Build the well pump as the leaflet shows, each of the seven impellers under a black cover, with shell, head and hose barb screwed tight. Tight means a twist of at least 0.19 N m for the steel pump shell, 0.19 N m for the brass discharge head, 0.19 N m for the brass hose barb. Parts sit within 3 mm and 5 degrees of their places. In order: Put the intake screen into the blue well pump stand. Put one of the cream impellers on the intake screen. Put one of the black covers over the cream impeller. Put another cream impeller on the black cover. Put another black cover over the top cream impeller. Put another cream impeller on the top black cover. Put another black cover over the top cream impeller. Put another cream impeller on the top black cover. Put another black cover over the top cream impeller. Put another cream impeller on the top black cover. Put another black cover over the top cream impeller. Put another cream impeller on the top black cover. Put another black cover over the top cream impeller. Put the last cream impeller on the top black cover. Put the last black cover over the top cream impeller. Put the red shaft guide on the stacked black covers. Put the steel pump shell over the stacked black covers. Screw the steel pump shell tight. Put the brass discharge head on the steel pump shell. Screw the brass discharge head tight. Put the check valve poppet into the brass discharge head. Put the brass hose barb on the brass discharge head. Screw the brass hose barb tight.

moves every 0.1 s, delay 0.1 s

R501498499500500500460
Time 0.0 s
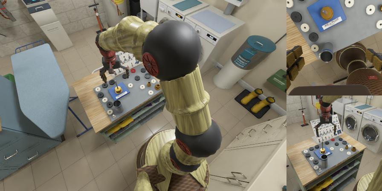C560 R457655371500600499599500517132e514538297

R503493501500499500460
R506486504500496500460
R515489515500494500500
R527500528500494500500
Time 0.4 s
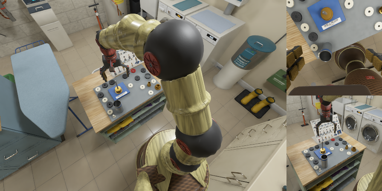C560 R459652373500600499598500521132e515538296

R535515537500495500500
R535524540501495500460
R534529537501494500460
R533531535501494500463
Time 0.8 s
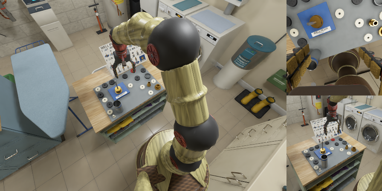C560 R472659388500600499596500529104e517541305

R533533534501494500500
R532534534502494499500
R532535534502494499500
R531536534501494500500
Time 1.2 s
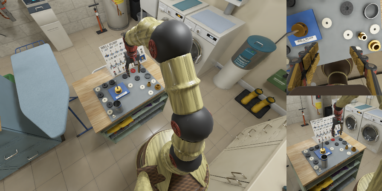C560 R485673402500600499593500537072e519549317

R531537533501494500500
R530537533501495500500
R530538532501494500500
R529538532502494500500
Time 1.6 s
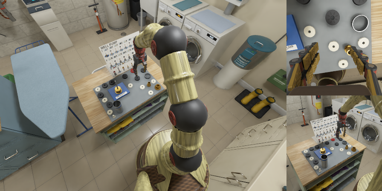C560 R497689416500600498590501545072e522560331

R529539531502494500500
R528540530501494500500
R524538526501494500500
R519532520502494499500
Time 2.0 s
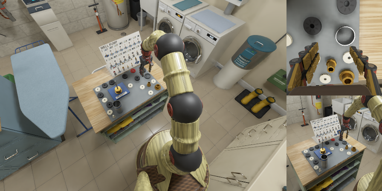C560 R507704427499600499586501551072e526574344

R511521511502496499500
R505510504
R501503499
hold
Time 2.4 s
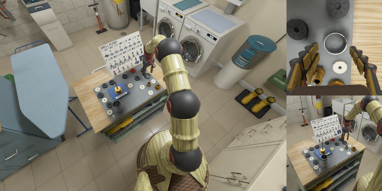C560 R512714433500600499583500556072e527582349

R500499499
hold
hold
hold
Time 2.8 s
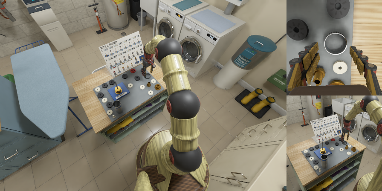C560 R512715433500600500583500556072e527582349

hold
R501497498
hold
hold
R501498499
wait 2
R501502503
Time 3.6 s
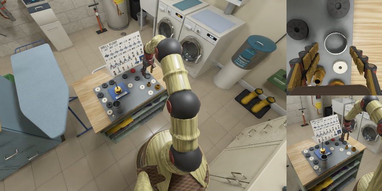C560 R512714433500600500583500556072e527582349

R501506506
R501513505
R501516502
R501513499
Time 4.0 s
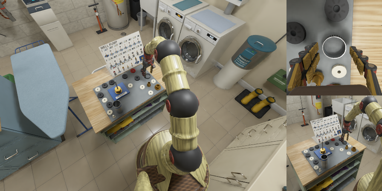C560 R512719435500600500583500556072e527585351

R501507499
hold
hold
R501498499500500501477
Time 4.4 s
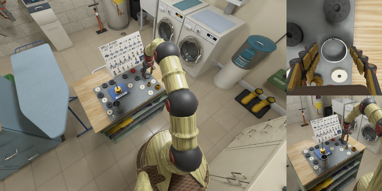C560 R512722435500600500583500556072e527588352

hold
hold
hold
hold
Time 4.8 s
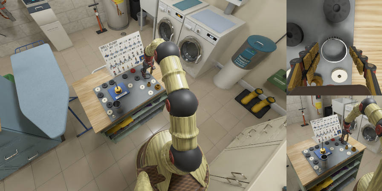C560 R512722435500600500583500556070e527588352

hold
hold
hold
hold
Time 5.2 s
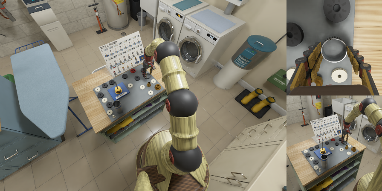C560 R512722435500600500583500556058e527588352

hold
hold
hold
R501494499
R499487498
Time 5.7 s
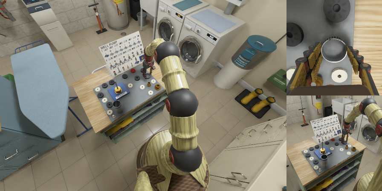C560 R512722435500600500583500556057e527588352

R490477492
R480469485
R471464479
R466463476
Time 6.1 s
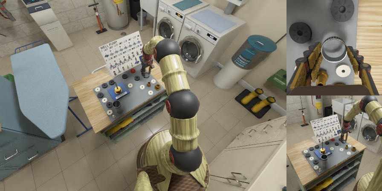C560 R508714432499600500583500556057e525582348

R463464475
R463465475
R463465474
R463466474
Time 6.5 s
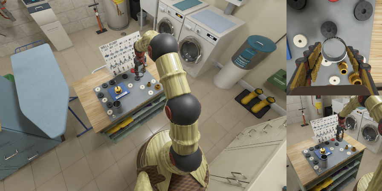C560 R493700423500600501583500556057e519570339

R462467473
R462468473
R461469473
R460470473
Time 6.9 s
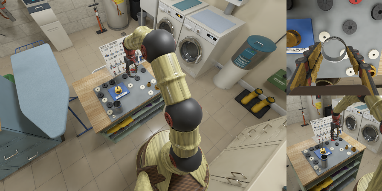C560 R479688413500600500583500556057e513561329

R460472472
R459474472
R458478471
R458485471
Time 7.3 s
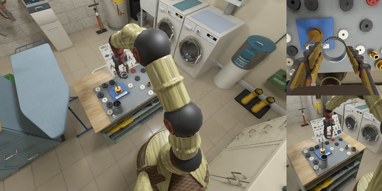C560 R460676401500600500583500556057e507556321

R468500477
R480512485
R492514493
R499507498
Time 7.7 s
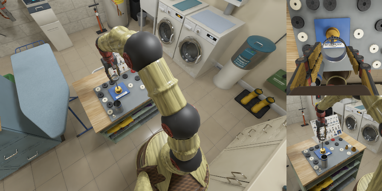C560 R446675393501600500583500556057e501556318

hold
hold
hold
hold
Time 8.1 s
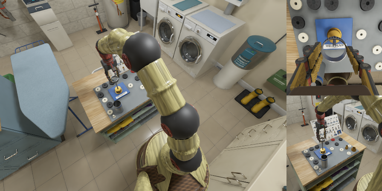C560 R445677392500600500583500556057e500557317

R501506500
R501515500
R502529499
R501539499
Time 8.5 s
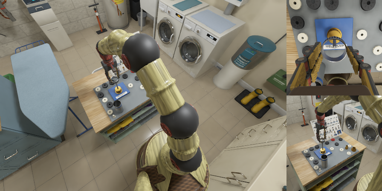C560 R445680392500600500583500556057e499558319

R502546498
R502545499
R502537499
R502528498
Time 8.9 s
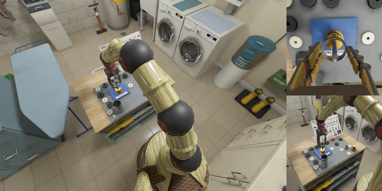C560 R446699392500600499583500556057e496566324

R501516499
R501509499
R501505499
R501506499
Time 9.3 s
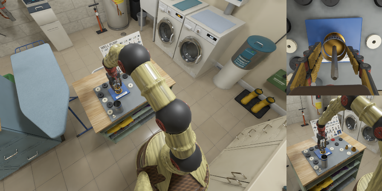C560 R446708392500600500583500556057e494571326

R501509499
R501511499
R501512499
R501511499
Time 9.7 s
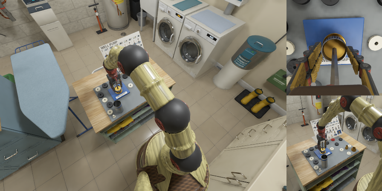C560 R446712392500600500583500556057e493573327

R501508499
R501505499501499501515
hold
R501499499500500500500
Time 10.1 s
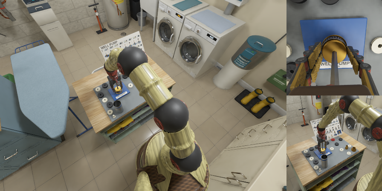C560 R446717392500600500582500557057e492576328

hold
R501499499
hold
R502498499
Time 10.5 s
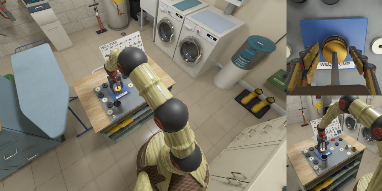C560 R446717392500600500582500557070e492576329

hold
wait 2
R501493499
R501485499
R501473499
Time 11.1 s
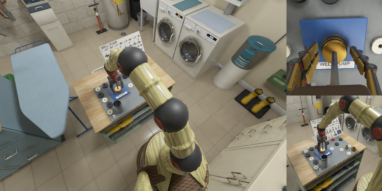C560 R446716392500600500582500557072e492576328

R501463499
R501456500
R501453499
R502453499
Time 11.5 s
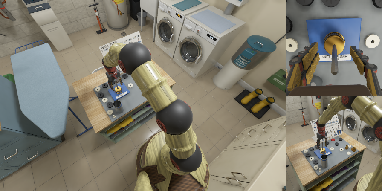C560 R446703392500600501582500557073e495568324

R500452498500500500485
R493452493
R483455485
R470475475
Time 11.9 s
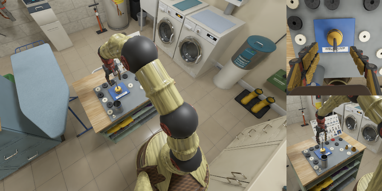C560 R444684391499600501582500557072e499559318

R461498468
R460522467
R464533471499500500500
R472542476
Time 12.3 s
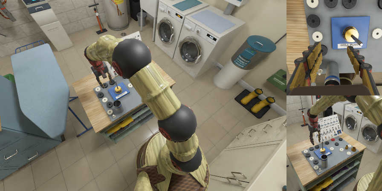C560 R430681380500600501582499557057e492559313

R477547480
R483551484
R488553487
R493547492
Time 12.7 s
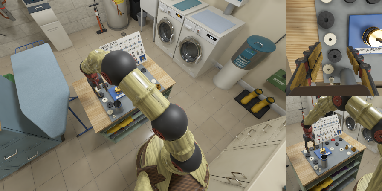C560 R419700372501600500582499557057e482569314

R497537497
R501521499
R502509499
R501500500
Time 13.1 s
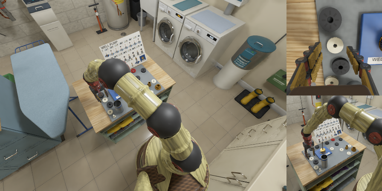C560 R417717370501600499582500557057e477578317

hold
hold
R501504500
R502508500
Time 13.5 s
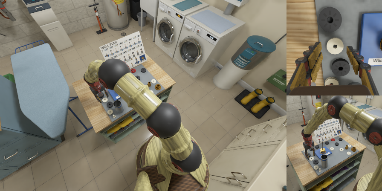C560 R417717370500600500582500557057e477578317

R503513500
R502513501
R502511500
R501506499
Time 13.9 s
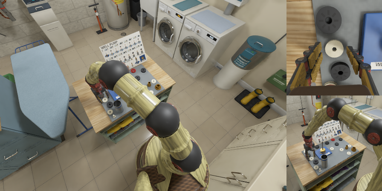C560 R417723370500600500582500557057e476582319

hold
R501499499
R502498499500500500477
hold
hold
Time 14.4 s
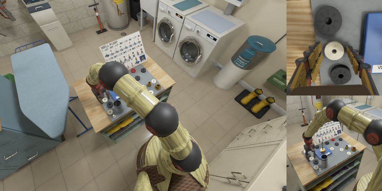C560 R418725370500600500582500557057e475583319

hold
hold
hold
hold
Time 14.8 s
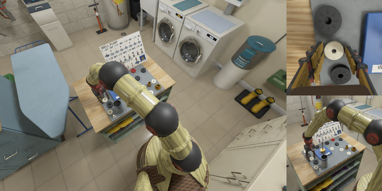C560 R418725370500600500582500557046e475583319

hold
hold
hold
hold
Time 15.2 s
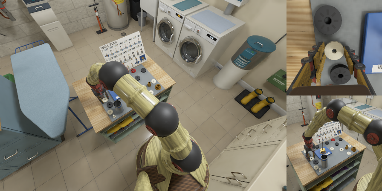C560 R418725370500600500582500557043e475583319

hold
R501493499
R501486499
R503471501500503501500
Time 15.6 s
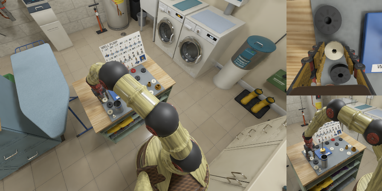C560 R418724370500600500582500557043e476583319

R505457502500506500500
R509446506500508500500
R514444509500508500500
R520445514500508500500
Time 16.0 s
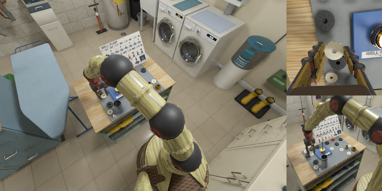C560 R420707372500600500587500549043e481573316

R525448519500508499500
R529452522499507499500
R532456525500507500500
R537464528500508500500
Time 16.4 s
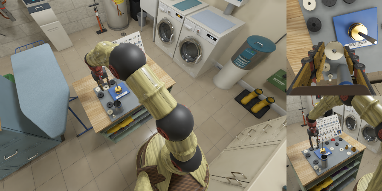C560 R430686380499600500592501540043e490562314

R540472529500508499500
R534489525500508499500
R524504518500507499500
R513510509500505499500
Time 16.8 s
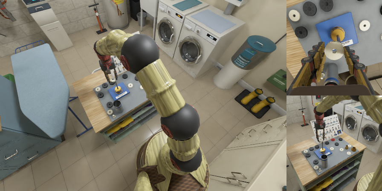C560 R444678391499600500596501529043e499557317

R504505503
R501500499
hold
hold
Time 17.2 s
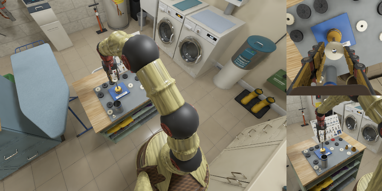C560 R446681392500600500596500526043e500559318

hold
hold
hold
R501501499
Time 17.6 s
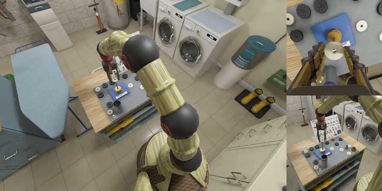C560 R446681392500600500596500526043e500559318

R501505499500499500500
R502507499
R502506499
R501505499
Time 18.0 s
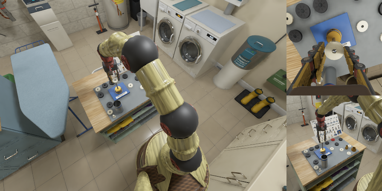C560 R446684392500600500596500527043e499560319

R501506498
R501511499
R502519499
R502526499
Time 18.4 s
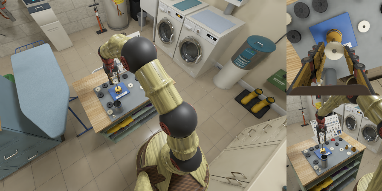C560 R445688392500600500596500527043e498561321

R501531499
R501534499
R501533499501500501500
R502528499
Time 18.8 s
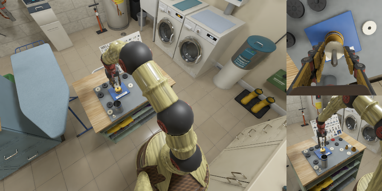C560 R446702392501600499596500527043e496567324

R502522499
R501513499
R501508500500500500514
hold
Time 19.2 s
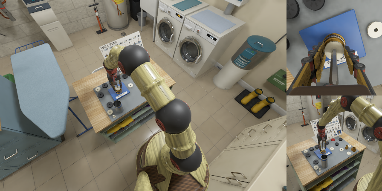C560 R446711392500600500596500527043e494573327

hold
R501498499
hold
hold
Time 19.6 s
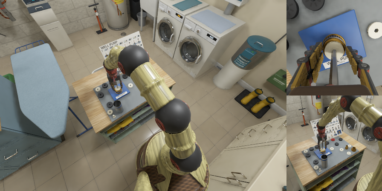C560 R446712392500600500596500527057e493573327

hold
hold
R502493499
R502486499
R501474499
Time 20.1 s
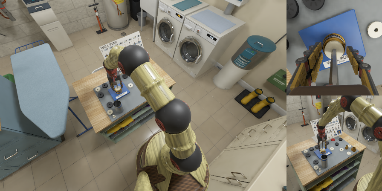C560 R446710392500600500596500527057e494573327

R501464499
R501457500
R500453500500500500508
R497450498500497500500
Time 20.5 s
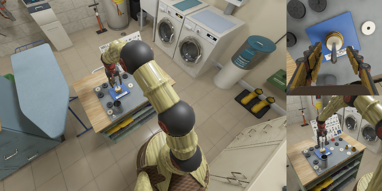C560 R446696392500600501596500527057e496566323

R491450496499495500500
R477461492499494500500
R463478489500494499500
R454499487500493499500
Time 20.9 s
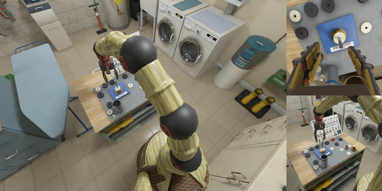C560 R438678391499600500594501534065e497559318

R454516487500493500500
R459528488500494501500
R463533489500494501500
R467538490500493501500
